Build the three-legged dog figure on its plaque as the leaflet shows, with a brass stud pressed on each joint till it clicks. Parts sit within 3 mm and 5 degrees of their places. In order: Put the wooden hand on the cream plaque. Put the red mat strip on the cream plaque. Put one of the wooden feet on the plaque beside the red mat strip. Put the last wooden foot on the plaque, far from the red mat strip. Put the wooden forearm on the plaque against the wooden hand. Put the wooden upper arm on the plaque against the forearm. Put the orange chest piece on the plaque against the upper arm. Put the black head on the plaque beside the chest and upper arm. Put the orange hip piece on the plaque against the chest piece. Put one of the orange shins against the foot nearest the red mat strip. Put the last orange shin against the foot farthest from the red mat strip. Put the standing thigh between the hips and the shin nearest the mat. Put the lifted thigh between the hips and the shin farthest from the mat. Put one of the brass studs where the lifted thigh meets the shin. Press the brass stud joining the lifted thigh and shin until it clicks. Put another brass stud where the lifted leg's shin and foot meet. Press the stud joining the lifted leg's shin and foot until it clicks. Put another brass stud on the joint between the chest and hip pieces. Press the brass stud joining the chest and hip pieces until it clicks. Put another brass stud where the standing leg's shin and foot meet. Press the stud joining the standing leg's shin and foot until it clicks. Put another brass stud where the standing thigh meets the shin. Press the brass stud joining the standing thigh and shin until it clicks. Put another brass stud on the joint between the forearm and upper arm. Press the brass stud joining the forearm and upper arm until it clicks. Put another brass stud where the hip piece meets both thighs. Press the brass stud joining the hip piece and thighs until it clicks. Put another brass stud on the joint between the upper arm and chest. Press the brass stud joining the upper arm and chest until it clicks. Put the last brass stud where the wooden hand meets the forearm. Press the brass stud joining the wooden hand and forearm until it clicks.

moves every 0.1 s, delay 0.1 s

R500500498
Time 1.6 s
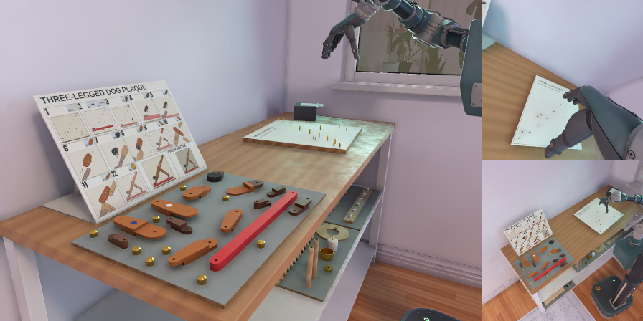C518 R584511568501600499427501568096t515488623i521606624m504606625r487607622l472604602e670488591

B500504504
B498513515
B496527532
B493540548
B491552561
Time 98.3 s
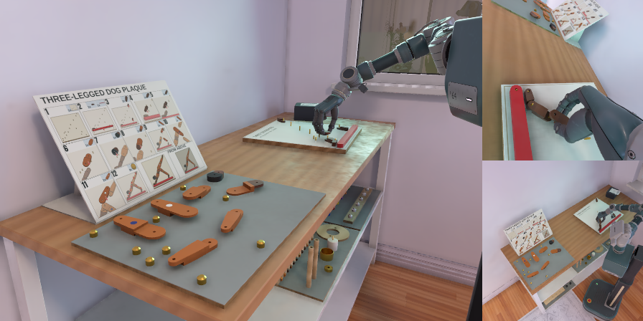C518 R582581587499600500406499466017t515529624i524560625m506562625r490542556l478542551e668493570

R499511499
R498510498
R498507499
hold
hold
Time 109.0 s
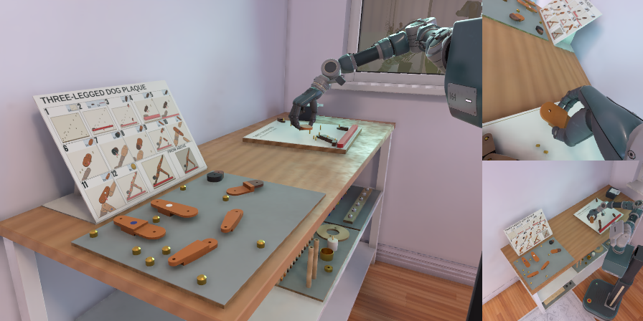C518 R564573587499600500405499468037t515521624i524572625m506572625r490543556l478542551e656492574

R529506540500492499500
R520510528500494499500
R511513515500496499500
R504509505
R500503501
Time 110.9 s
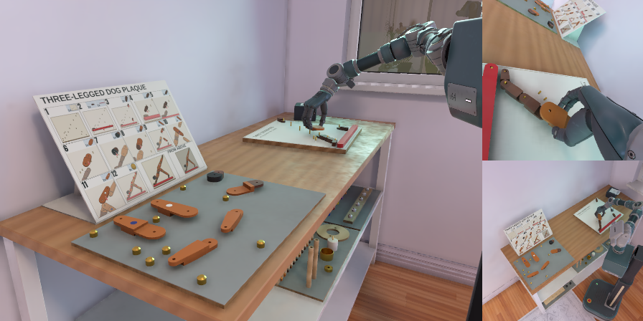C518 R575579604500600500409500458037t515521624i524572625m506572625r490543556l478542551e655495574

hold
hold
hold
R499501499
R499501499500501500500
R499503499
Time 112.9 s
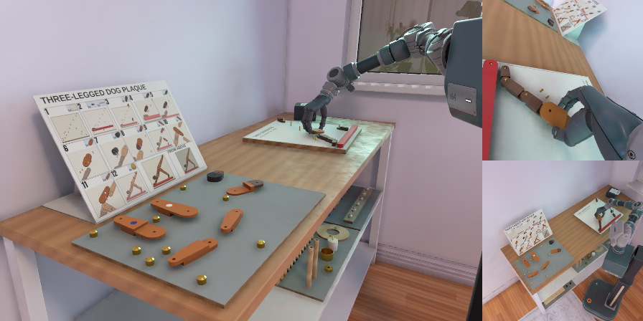C518 R576583604500600500409500459037t515521624i524572625m506572625r490543556l478542551e654497575

R498506499
Rt503524494i499489498m500488497
hold
hold
Rt501512498i499494499m500494498
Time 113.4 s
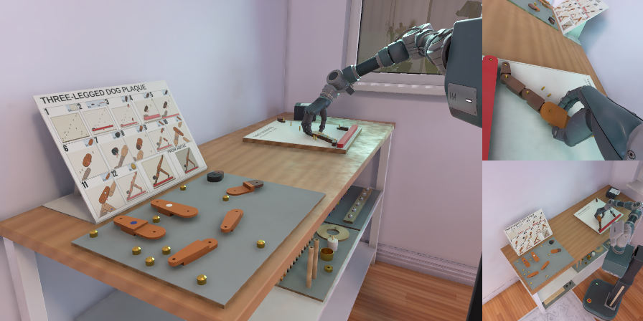C518 R575585604500600500409500459037t515520624i524572625m507572626r490543556l478542551e654497575

Rt499500500i499500500m499500500
Rt500499500i500501500m500501500
Rt500499500i500502500m500502500
Rt500499500i500502500m500502500
Rt500498500i500503500m500503500
R499500498t500492500i500508500m500508500r500498504l501498502
Rt500488500i500512500m500512500r500499504l500499503
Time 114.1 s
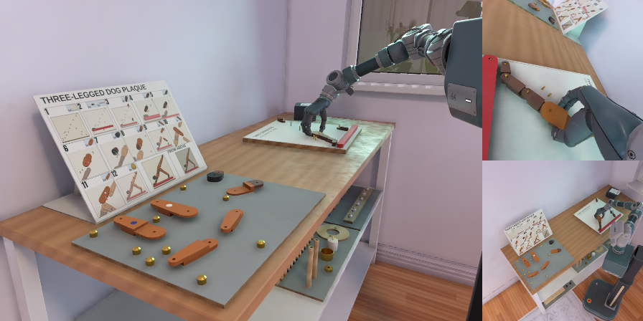C518 R575585604500600500409500459044t515517624i524576625m506576626r490543556l478542551e653498575

Rr500498507l501498505
Rt500495500l500499504
Rr500500503
Rr500500502l500500502
Rr500500502
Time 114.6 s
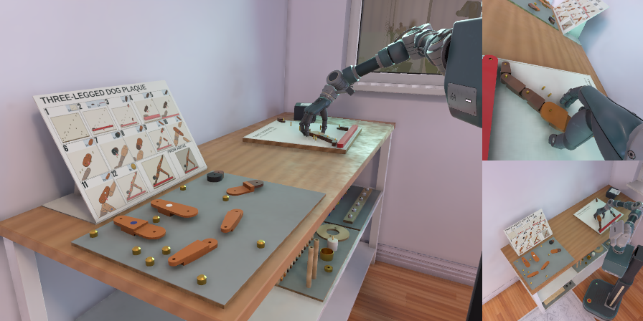C518 R575585604500600500409500459066t515506624i524587625m506587626r490541564l478540558e654498575

R499498499l500500502
R498491498r500500502
R498481497500499500500l501500501
R491474488500498500500
R479474473500495500500
R467481459500493500500
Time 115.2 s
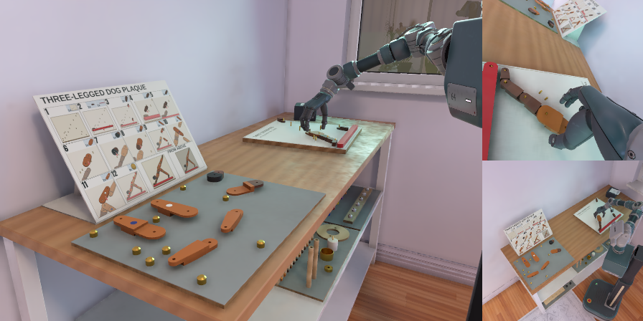C518 R573577602499600500410499457066t515506625i524587625m506587626r490541566l479540559e656495574

R460490450500492499500
R457496447500492499500
R456499446500491500500
R456500445500491500500
R456500445500491500500
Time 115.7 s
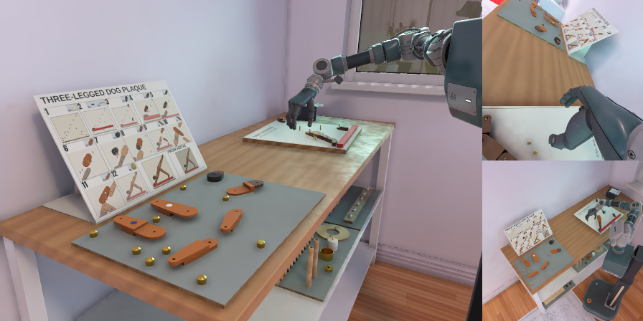C518 R553573577500600500417500444066t515506625i524587625m506587626r490541566l479540559e645503577

R456500445500492500500
R456500445500492500500
R457500445500491500500e458523496
R457500446500491500500
R457500446500492500500
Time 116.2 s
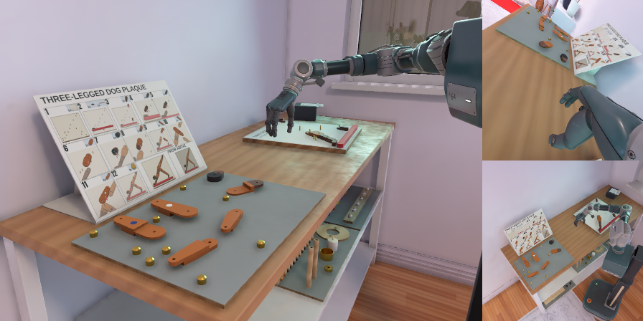C518 R531573549500600500427500432066t515506625i524587625m506587626r490541566l479540559e623517575

R457501445500492500500
R456500445500491501500
R457501446500491501500
R457501446500492500500
R457501445500492500500e450507469
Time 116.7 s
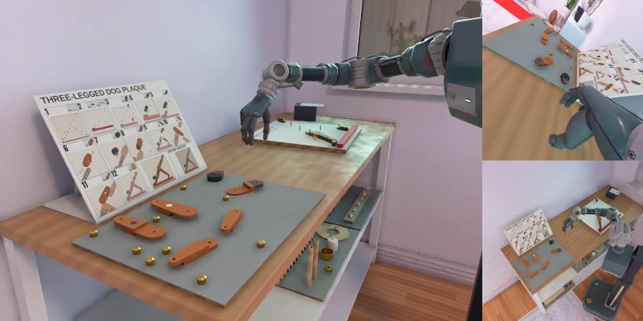C518 R510573522500600500438500422066t515506625i524587625m506587626r490541566l479540559e596526563

R457501445500491500500
R457502446500491501500
R460507449500492500500
R464513455500493500500
R473518467500495501500
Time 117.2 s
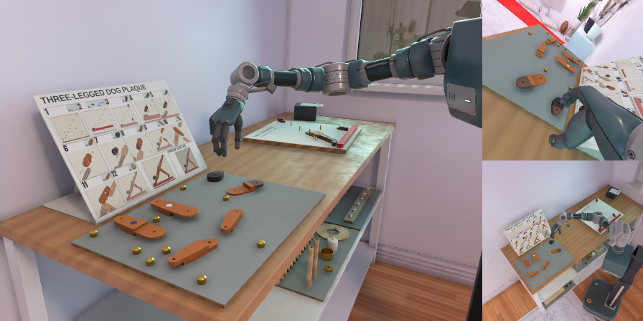C518 R489574496501600500450500413066t515506625i524587625m506587626r490541566l479540559e571529541

R484521481500497501500
R494519493500498501500
hold
R499503499
hold
